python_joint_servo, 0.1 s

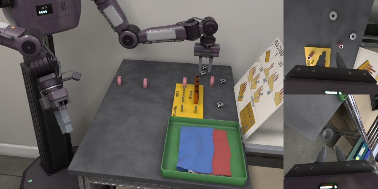R joints 101 46 -117 107 -52 -26 55, 574 -192 1003, 53 0 -85, 85 0 53, 31. L joints 21 19 36 77 11 -105 81, 452 571 925, 0 0 -100, 75 66 0, 33. Torso joints 820. Base. Camera 1357 -510 1604, -68 53 -51, 62 79 -1
right.servo_j([1.762, 0.801, -2.048, 1.861, -0.904, -0.447, 0.969])
right.gripper.move(0.031)
left.servo_j([0.363, 0.338, 0.624, 1.336, 0.199, -1.827, 1.407])
left.gripper.move(0.033)
torso.move(0.820)
base.move(0.000, 0.000, 0.000)

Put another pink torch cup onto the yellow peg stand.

right.servo_j([1.763, 0.802, -2.048, 1.862, -0.905, -0.448, 0.969])
left.servo_j([0.451, 0.403, 0.628, 1.176, 0.182, -1.766, 1.388])
